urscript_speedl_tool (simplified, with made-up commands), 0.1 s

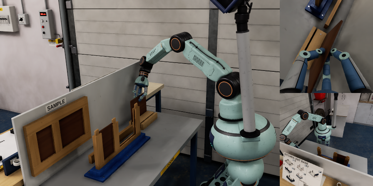R -39 684 1817, -26 82 -51, -87 3 49, 1, tips 0 -12 146, 4 4 146, -6 4 145. Base. Camera 839, -1 33 94, 100 4 0

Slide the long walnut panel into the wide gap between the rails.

speedl(in_tool([-0.002, 0.000, 0.003, 0.00, 0.00, 0.00]), a=5)
rq_move(174)
set_thumb([0.000, 0.000, 0.000])
set_index([-0.012, -0.005, -0.019])
set_middle([0.006, -0.008, -0.014])
set_base([0.000, 0.000, 0.00])
